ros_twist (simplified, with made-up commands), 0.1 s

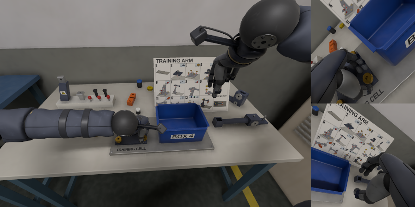R 430 -280 291, 0 0 -100, 90 -43 0, 38, tips 15 20 124, 23 73 125, 6 73 125, -10 40 66, -21 39 59. L 478 -47 53, 0 -1 -100, -92 39 0, 36, tips 15 -21 125, 24 -72 125, 6 -72 125, -10 -40 66, -22 -39 59. Base. Head -13 40. Camera 132 -19 524, 74 -18 -64, -23 -97 0

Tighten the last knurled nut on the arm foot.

right_twist: {linear: {x: 0.000, y: 0.000, z: 0.000}, angular: {x: 0.00, y: 0.00, z: 0.00}}
right_gripper: {position: 0.038}
right_thumb: {thumb_x: 0.000, thumb_y: 0.000, thumb_z: 0.000}
right_index: {index_x: 0.000, index_y: 0.000, index_z: 0.000}
right_middle: {middle_x: 0.000, middle_y: 0.000, middle_z: 0.000}
right_ring: {ring_x: 0.000, ring_y: 0.000, ring_z: 0.000}
right_little: {little_x: 0.000, little_y: 0.000, little_z: 0.000}
left_twist: {linear: {x: 0.004, y: 0.000, z: 0.005}, angular: {x: 0.06, y: 0.02, z: 1.95}}
left_gripper: {position: 0.036}
left_thumb: {thumb_x: 0.000, thumb_y: 0.000, thumb_z: 0.000}
left_index: {index_x: 0.000, index_y: 0.000, index_z: 0.000}
left_middle: {middle_x: 0.000, middle_y: 0.000, middle_z: 0.000}
left_ring: {ring_x: 0.000, ring_y: 0.000, ring_z: 0.000}
left_little: {little_x: 0.000, little_y: 0.000, little_z: 0.000}
cmd_vel: {linear: {x: 0.000, y: 0.000}, angular: {z: 0.00}}
head: {pan: 0.00, tilt: 0.00}
